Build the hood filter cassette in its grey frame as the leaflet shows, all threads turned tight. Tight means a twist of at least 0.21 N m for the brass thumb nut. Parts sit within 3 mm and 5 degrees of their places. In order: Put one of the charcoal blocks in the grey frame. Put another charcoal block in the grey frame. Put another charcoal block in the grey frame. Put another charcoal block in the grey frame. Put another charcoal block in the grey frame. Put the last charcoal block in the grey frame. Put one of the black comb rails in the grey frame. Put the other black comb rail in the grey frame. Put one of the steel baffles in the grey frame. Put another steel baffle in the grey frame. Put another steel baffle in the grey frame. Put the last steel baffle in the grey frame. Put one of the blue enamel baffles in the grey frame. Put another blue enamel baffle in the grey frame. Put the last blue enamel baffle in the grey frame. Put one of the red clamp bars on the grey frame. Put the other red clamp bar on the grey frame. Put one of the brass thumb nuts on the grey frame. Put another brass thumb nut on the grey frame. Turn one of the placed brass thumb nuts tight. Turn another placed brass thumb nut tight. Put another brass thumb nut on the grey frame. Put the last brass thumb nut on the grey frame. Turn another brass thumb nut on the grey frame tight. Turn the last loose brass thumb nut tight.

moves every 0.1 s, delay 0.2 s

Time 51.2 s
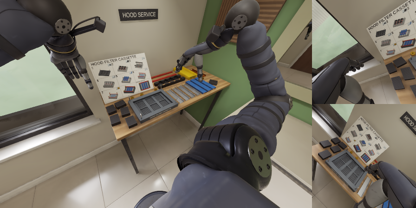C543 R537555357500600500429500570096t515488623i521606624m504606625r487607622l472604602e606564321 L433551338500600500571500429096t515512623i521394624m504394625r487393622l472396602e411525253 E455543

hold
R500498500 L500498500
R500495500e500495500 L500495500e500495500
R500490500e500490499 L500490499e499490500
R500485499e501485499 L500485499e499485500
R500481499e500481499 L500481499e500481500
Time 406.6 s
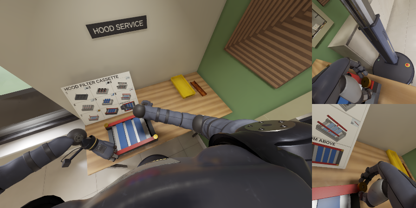C558 R482666339499600500521500598017t509528623i524560625m506562625r490540558l479540552e558621297 L438666267500600500407500537035t515479624i524428625m507428625r490460566l478461560e373585223 E482558

R500499500500509500500t514527491m499488495r499501499l500501499
hold
hold
Rt515527490r500502499
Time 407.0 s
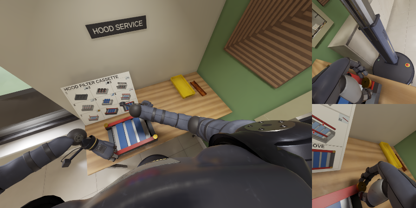C558 R482666339499600500536500593017t510528624i524560625m507560624r490541557l478541552e552622296 L437666267500600500407500537035t515479624i524428625m507428625r490460566l478461560e373585223 E482558

hold
Rt510517495i499492497m500493497r500501500
Rt501503500i500499500m500499500r500499500
Rt500499500i500501500m500501500
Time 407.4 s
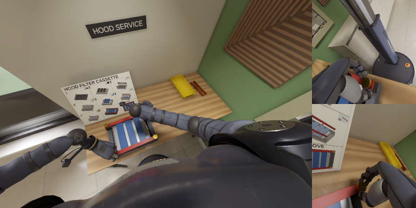C558 R482666339500600500537500593018t510528624i524561625m505560625r490542556l478541551e551622296 L438666267500600500407500537035t515479624i524428625m507428625r490460566l478461560e373585223 E482558

Rt500498500i499503500m500503500r500499500
Rt501497500i500504500m500504500
Rt502495500i500507500m500507500r500499502l500499501
Rt504494500i500507500m500508500r500498503
Rt504497500i500506500m501506500r500499505l501498505
Rt504500500l501499504
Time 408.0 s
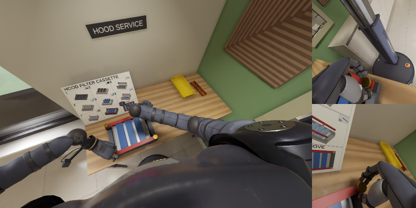C558 R482666339499600500537500593026t509524624i524566625m505565625r490541557l478541551e551622296 L438666267500600500407500537035t515479624i524428625m507428625r490460566l478461560e373585223 E482558

R500499500r500500503 L500498500
R500495500m500501500r500500502l500500502 L500495500
R501490500r500500502 L500490500
R503484501r500500502l500500502 L498483499
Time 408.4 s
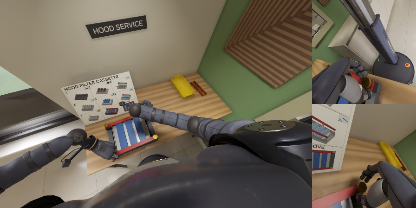C558 R482666339500600500537500593035t514521624i524571625m506571625r490540562l479539555e551622296 L438666267500600500407500537035t515479624i524428625m507428625r490460566l478461560e373585223 E482558

R507480503r500500502 L493479497
R517479506r500500502l500500502 L484480493
R527481510r500500502e524494509 L474481489
R537483514 L464483485
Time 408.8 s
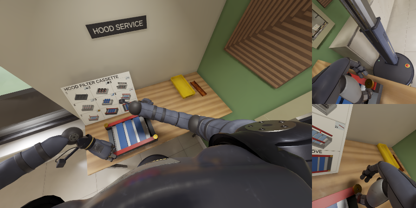C558 R483660340499600500537500593035t514522624i524571625m506572625r490540564l478539558e553621297 L436659266500600500407500537035t515479624i524428625m507428625r490460566l478461560e371581221 E482558

R541484517l501500501 L459484483
R541486517 L460486483
R535488514 L465488486
R524491510 L476492490
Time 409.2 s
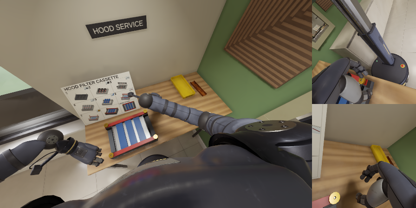C558 R496652345499600500537500593035t514522624i524571625m506572625r490540566l478539559e566619300 L424652261500600500407500537035t515479624i524428625m507428625r490460566l478461560e368569210 E482558

R514495506e513494503 L486495494
R506498503
L498500500
hold
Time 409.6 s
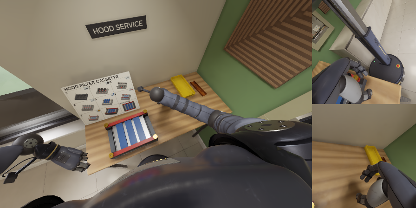C558 R509648351499600500537500593035t514522624i524572625m506572625r490540566l479539560e575616301 L410647255500600500407500537035t515479624i524428625m507428625r490460566l478461560e367560203 E482558

hold
hold
hold
hold
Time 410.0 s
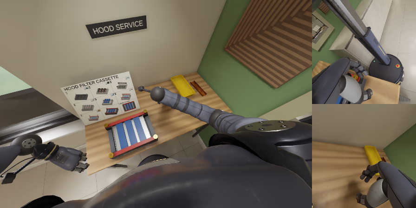C558 R510647351499600500537500593035t514522624i524572625m506572625r490540566l479539560e576615301 L410647255500600500407500537035t515479624i524428625m507428625r490460566l478461560e367560203 E482558

hold
hold
hold
hold
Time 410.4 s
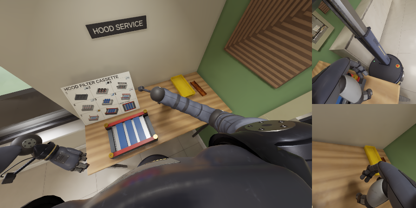C558 R510648351500600500537500593035t514522624i524572625m506572625r490540566l479539560e576615301 L410647255500600500407500537035t515479624i524428625m507428625r490460566l478461560e367560203 E482558

hold
hold
hold
hold
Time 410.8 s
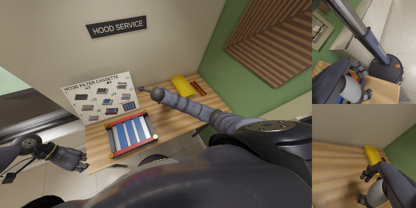C558 R510648351500600500537500593035t514522624i524572625m506572625r490540566l479539560e576615301 L410647255500600500407500537035t515479624i524428625m507428625r490460566l478461560e367560203 E482558

done
